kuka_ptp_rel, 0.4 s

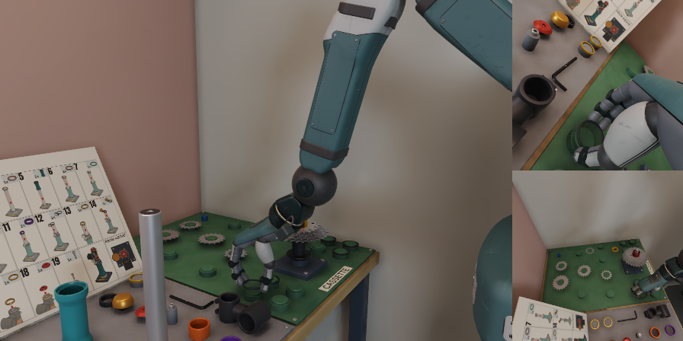R joints -3 37 128 -23 0, 536 40 34, 2 0 -100, 100 5 2, 35, tips 15 21 125, 21 71 126, 4 71 126. Torso joints 646. Base. Camera 91 632 405, 58 -79 -20, -81 -59 -1

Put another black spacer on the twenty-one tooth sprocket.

PTP_REL {A1 4.08, A2 -10.57, A3 1.94, A4 8.52, A5 -0.12}
GRIP(20.7)
